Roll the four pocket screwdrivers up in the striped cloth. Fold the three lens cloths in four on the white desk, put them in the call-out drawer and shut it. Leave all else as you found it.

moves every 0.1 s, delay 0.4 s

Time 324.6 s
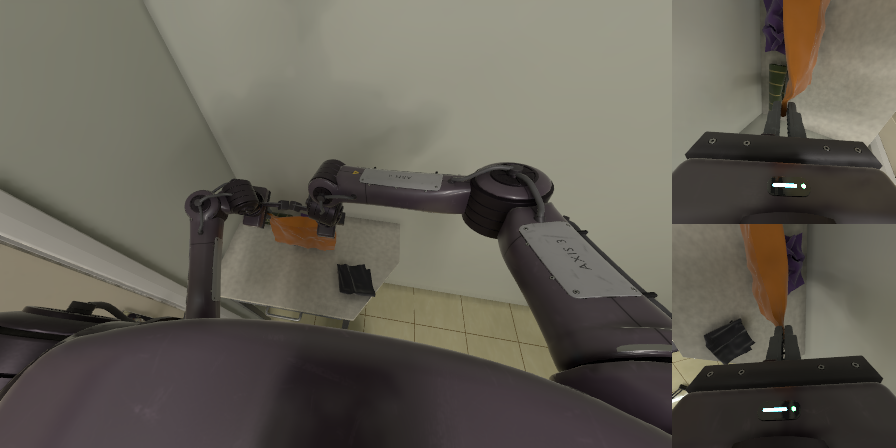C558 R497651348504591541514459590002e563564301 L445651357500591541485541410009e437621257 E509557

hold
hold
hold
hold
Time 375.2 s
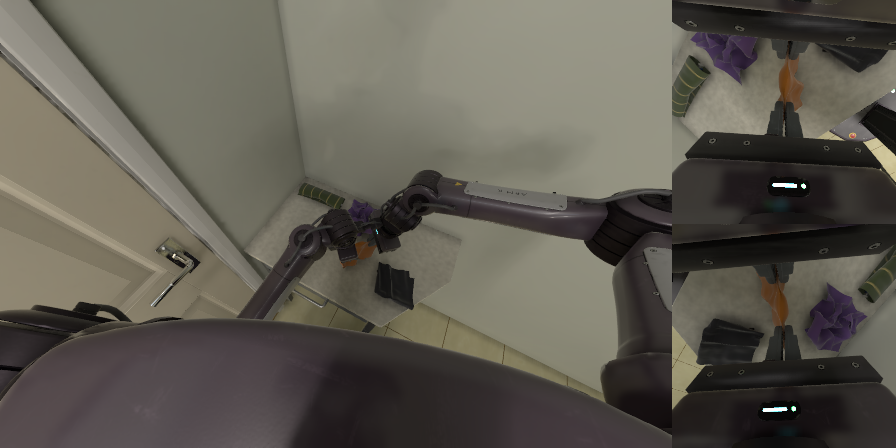C558 R530655334481596520478476595003e603561286 L512655329514595526521523405003e445623252 E509557

R531494509510510501500e517496477 L530495515511510500500e503486534
R530495510511510501500 L529496516510509500500
R527500514510509500500 L527501518509509499500
R523507517509508499500 L524506522509509499500
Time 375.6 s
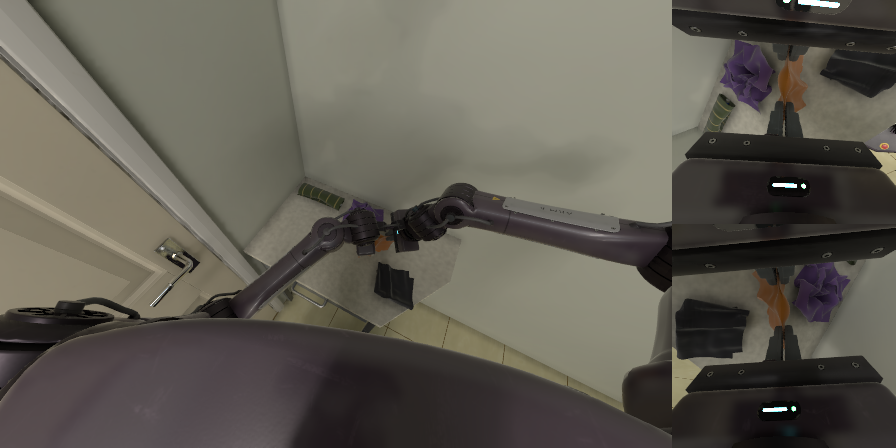C558 R544653338483591537493461592003e614561274 L525653336517591539506538408003e441619269 E509557

R520509520509508498500 L522509525508509498500
R520509520509509498500 L522509525508509497500
R521508519509509498500 L522509524508509498500
R521508518509508498500 L522508523509509498500
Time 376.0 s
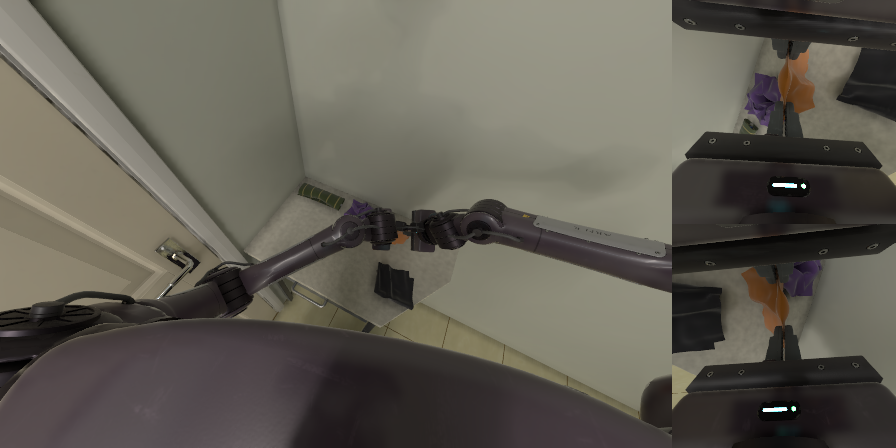C558 R557653343489584552506448585003e620560265 L539653344523584549493552415003e443613283 E509557

R521508518509508499500e495506506 L523508523509509498500
R519509517508508499500e494507507 L521509522508508498500
R511510510505505499500 L512510512505505498500
R502512501 L502512500
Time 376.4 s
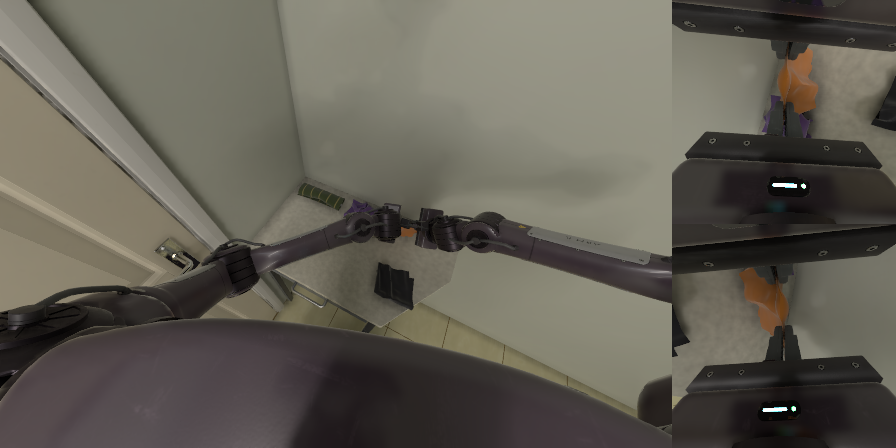C558 R567657352499577564515437576003e620564263 L549657356531577556484562423003e448606292 E509557

R498512496 L497513495
R497511494 L497512494500500500500
R496509489 L497509489
R494505485 L495505483
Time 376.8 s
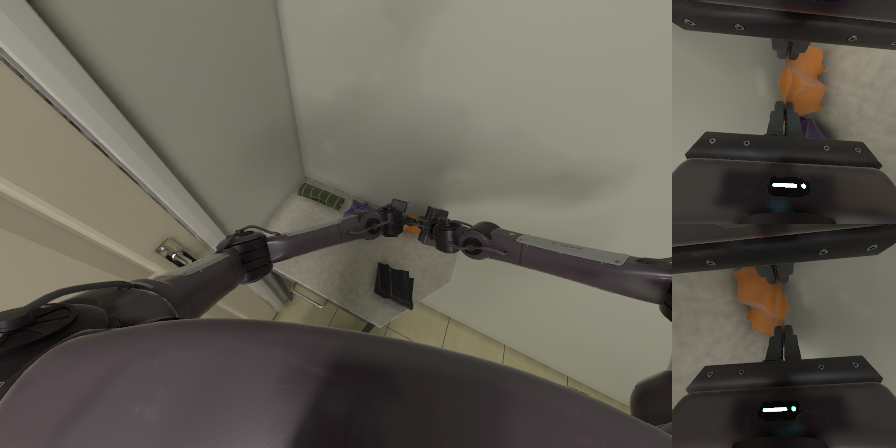C558 R575662359507570571522429567003e618567265 L557662365539570560478571433003e454602296 E509557

R493503481 L493503481
R493502480 L492502481
R494502481 L493502481
R494503482e501499499 L493503482
